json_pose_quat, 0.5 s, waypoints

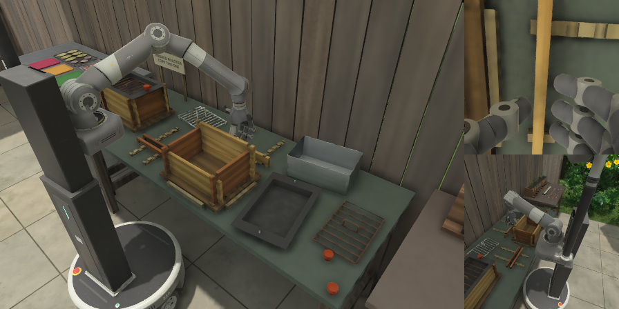R 583 -369 98, 0 0 -100, 99 -11 0, 21, tips 0 -23 175, 30 22 178, 0 21 178, -30 21 178. Base. Camera -533 -1165 1016, 64 49 -59, 58 -81 -4
{"arm": {"position": [0.583, -0.369, 0.098], "rotation": [0.000, 0.747, 0.665, 0.001], "gripper": 0.021, "thumb": [0.000, -0.023, 0.175], "index": [0.030, 0.022, 0.178], "middle": [0.000, 0.021, 0.178], "ring": [-0.030, 0.021, 0.178]}, "base": [0.000, 0.000, 0.000]}

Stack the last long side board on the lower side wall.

{"arm": {"position": [0.583, -0.370, 0.068], "rotation": [-0.001, 0.746, 0.665, 0.001], "gripper": 0.022, "index": [0.030, 0.021, 0.178]}}
